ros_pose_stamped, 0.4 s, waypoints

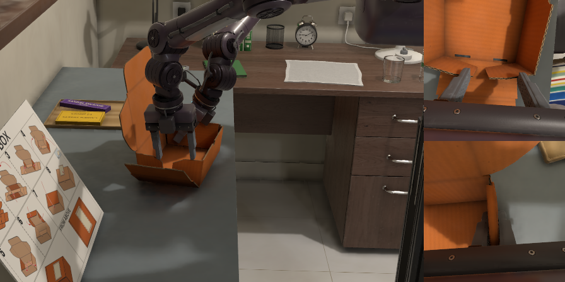R 569 -64 33, 51 -7 -86, -14 -99 0, 11. L 548 169 87, -11 -12 -99, -99 10 10, 71. Base. Camera 349 1621 739, 7 -92 -39, -100 -9 2
right_pose: {position: {x: 0.5695, y: -0.0639, z: 0.0332}, orientation: {x: 0.961, y: -0.069, z: 0.266, w: 0.018}}
right_gripper: {position: 0.0106}
left_pose: {position: {x: 0.5477, y: 0.1691, z: 0.0872}, orientation: {x: 0.670, y: -0.738, z: 0.009, w: 0.082}}
left_gripper: {position: 0.0706}
base: {forward: 0.0000, left: 0.0000, turn_left: 0.000}

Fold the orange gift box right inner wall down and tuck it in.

right_pose: {position: {x: 0.5691, y: -0.0634, z: 0.0332}, orientation: {x: 0.961, y: -0.068, z: 0.266, w: 0.020}}
right_gripper: {position: 0.0041}
left_pose: {position: {x: 0.5476, y: 0.1690, z: 0.0869}, orientation: {x: 0.670, y: -0.738, z: 0.008, w: 0.082}}
base: {forward: 0.0000, left: -0.0001, turn_left: -0.001}
